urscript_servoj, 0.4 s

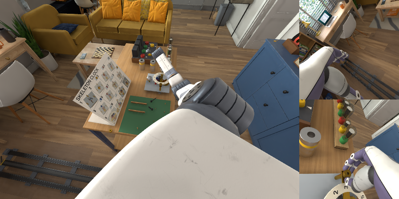R joints 22 38 17 59 -6 -74 63, 475 -710 102, 1 0 -100, 1 -100 0, 10, tips 8 33 123, 25 57 124, 6 59 125, -10 41 58, -21 41 53. L joints 95 43 -68 113 68 -98 64, 539 152 493, 0 0 -100, -100 0 0, 96, tips 15 12 123, 21 -106 124, 4 -106 125, -13 -107 122, -28 -104 102. Torso joints 836. Base. Head -52 55. Camera 95 -56 737, 36 -45 -82, -78 -62 0
servoj([0.3775, 0.6554, 0.2882, 1.0272, -0.1020, -1.2998, 1.0909]) # right
rq_move(229) # right
set_thumb([0.008, 0.033, 0.123]) # right
set_index([0.025, 0.057, 0.124]) # right
set_middle([0.006, 0.059, 0.125]) # right
set_ring([-0.010, 0.041, 0.058]) # right
set_little([-0.021, 0.041, 0.053]) # right
servoj([1.6533, 0.7490, -1.1877, 1.9667, 1.1892, -1.7032, 1.1132]) # left
rq_move(0) # left
set_thumb([0.015, 0.012, 0.123]) # left
set_index([0.021, -0.106, 0.124]) # left
set_middle([0.004, -0.106, 0.125]) # left
set_ring([-0.013, -0.107, 0.122]) # left
set_little([-0.028, -0.104, 0.102]) # left
set_torso([0.836])
set_base([0.000, 0.000, 0.0000])
set_head([-0.9009, 0.9590])

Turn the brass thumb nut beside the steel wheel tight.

servoj([0.7637, 0.6154, 0.2343, 0.5372, -0.4032, -1.4692, 1.6306]) # right
rq_move(255) # right
set_thumb([0.022, 0.057, 0.115]) # right
set_index([0.021, 0.048, 0.120]) # right
set_middle([0.006, 0.046, 0.119]) # right
set_ring([-0.011, 0.042, 0.057]) # right
set_little([-0.021, 0.041, 0.052]) # right
servoj([1.6523, 0.7449, -1.1897, 1.9594, 1.1875, -1.7009, 1.1104]) # left
set_base([0.000, 0.000, -0.0002])
